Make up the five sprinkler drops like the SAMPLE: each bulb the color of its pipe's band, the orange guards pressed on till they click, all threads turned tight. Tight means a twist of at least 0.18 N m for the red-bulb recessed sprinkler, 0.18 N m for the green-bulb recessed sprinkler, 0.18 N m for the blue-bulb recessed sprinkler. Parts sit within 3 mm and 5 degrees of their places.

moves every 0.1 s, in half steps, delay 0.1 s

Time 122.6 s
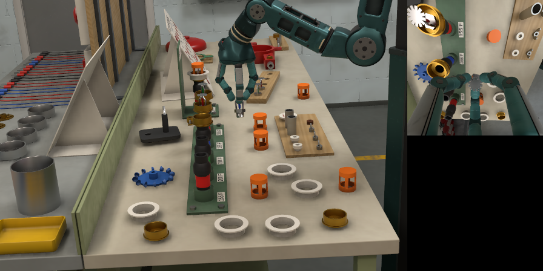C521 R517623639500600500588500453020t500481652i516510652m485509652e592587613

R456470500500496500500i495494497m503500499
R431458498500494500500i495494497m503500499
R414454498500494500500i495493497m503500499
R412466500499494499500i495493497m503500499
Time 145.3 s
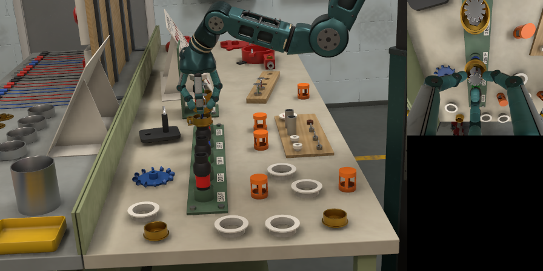C521 R492627639500600500585500448034t500474652i521512652m477513652e571581617

hold
hold
hold
R481500512
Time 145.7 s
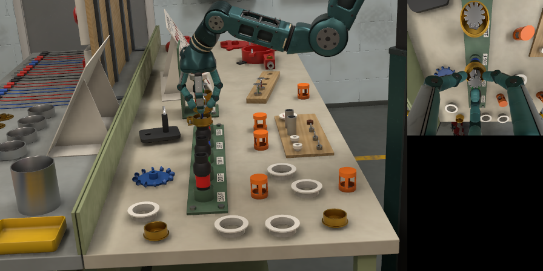C521 R493626639500600500585500448036t500474652i522513652m477513652e571581617

R465498519
R470498499
R489500471
R510500457
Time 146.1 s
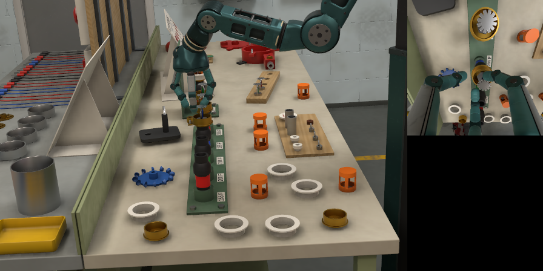C521 R487626640500600500585500448038t500474652i525514653m477513652e567579617

R528500455
R537500469i490494497
R539500493i490494497
R537502519i497498499
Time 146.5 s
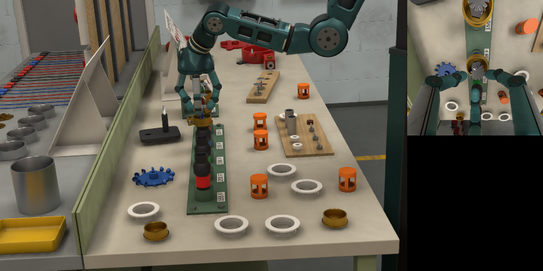C521 R493626634500600500585500448036t500473652i523513652m477513652e573582615

R531502537i500500501
R521504550t500506499i502501501
R506502547t500510498
R480498533t500508498
